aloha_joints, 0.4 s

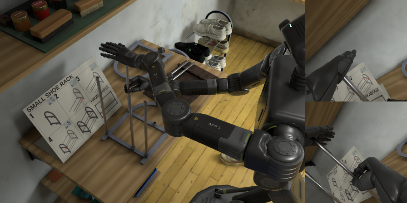R joints 24 23 -29 71 27 12 87, 632 -167 174, 58 81 1, 80 -58 16, 4, tips 14 37 124, 21 56 126, 4 55 125, -13 54 121, -27 52 109. L joints 82 -11 -88 50 16 -47 75, 673 -183 302, 54 -15 -83, -79 23 -56, 30, tips 55 -104 74, 27 -144 96, 5 -154 102, -18 -145 98, -39 -120 89. Torso joints 380. Base. Camera 195 765 1170, 22 -65 -73, -95 -32 0
[1.438, -0.199, -1.535, 0.864, 0.273, -0.827, 1.304, 0.31, 0.055, -0.104, 0.074, 0.027, -0.144, 0.096, 0.005, -0.154, 0.102, -0.018, -0.145, 0.098, -0.039, -0.120, 0.089, 0.414, 0.404, -0.499, 1.243, 0.468, 0.204, 1.513, 0.04, 0.014, 0.037, 0.124, 0.021, 0.056, 0.126, 0.004, 0.055, 0.125, -0.013, 0.054, 0.121, -0.027, 0.052, 0.109, 0.380, 0.000, 0.000, 0.000]

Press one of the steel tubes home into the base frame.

[1.403, -0.213, -1.551, 0.824, 0.227, -0.799, 1.341, 0.31, 0.055, -0.104, 0.074, 0.027, -0.144, 0.096, 0.004, -0.154, 0.102, -0.018, -0.145, 0.098, -0.040, -0.123, 0.086, 0.418, 0.406, -0.502, 1.242, 0.469, 0.206, 1.516, 0.00, 0.015, 0.052, 0.119, 0.021, 0.047, 0.123, 0.004, 0.053, 0.124, -0.012, 0.050, 0.120, -0.028, 0.052, 0.109, 0.379, 0.000, 0.000, 0.000]
